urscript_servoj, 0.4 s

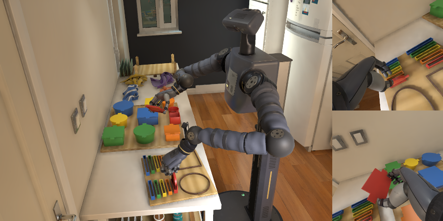R joints 58 37 -71 133 16 -91 132, 498 -40 233, 40 60 -69, 82 -57 -2, 68, tips 16 6 125, 21 90 125, 3 90 125, -12 83 122, -27 85 109. L joints 40 77 -57 120 51 -53 58, 472 317 111, -5 -17 -98, -100 -7 7, 14, tips 15 -33 125, 23 -61 125, 6 -61 125, -10 -41 64, -21 -38 58. Torso joints 782. Base. Camera 563 1279 894, -7 -89 -45, -99 11 -5
servoj([1.0078, 0.6383, -1.2352, 2.3261, 0.2779, -1.5876, 2.3022]) # right
rq_move(73) # right
set_thumb([0.016, 0.006, 0.125]) # right
set_index([0.021, 0.090, 0.125]) # right
set_middle([0.003, 0.090, 0.125]) # right
set_ring([-0.012, 0.083, 0.122]) # right
set_little([-0.027, 0.085, 0.109]) # right
servoj([0.6978, 1.3516, -0.9945, 2.1010, 0.8965, -0.9266, 1.0062]) # left
rq_move(219) # left
set_thumb([0.015, -0.033, 0.125]) # left
set_index([0.023, -0.061, 0.125]) # left
set_middle([0.006, -0.061, 0.125]) # left
set_ring([-0.010, -0.041, 0.064]) # left
set_little([-0.021, -0.038, 0.058]) # left
set_torso([0.782])
set_base([0.000, 0.000, 0.0000])

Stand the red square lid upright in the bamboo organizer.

servoj([1.0061, 0.6426, -1.2357, 2.3274, 0.2771, -1.5840, 2.3004]) # right
rq_move(112) # right
set_thumb([0.019, 0.052, 0.115]) # right
set_index([0.020, 0.060, 0.122]) # right
set_middle([0.005, 0.075, 0.123]) # right
servoj([0.9256, 1.1538, -0.9701, 2.0790, 1.0608, -1.3394, 1.1569]) # left
rq_move(176) # left
set_thumb([0.015, -0.025, 0.125]) # left
set_index([0.023, -0.069, 0.125]) # left
set_middle([0.006, -0.069, 0.125]) # left
set_ring([-0.010, -0.041, 0.065]) # left
set_little([-0.021, -0.039, 0.059]) # left
set_base([0.000, 0.000, -0.0003])
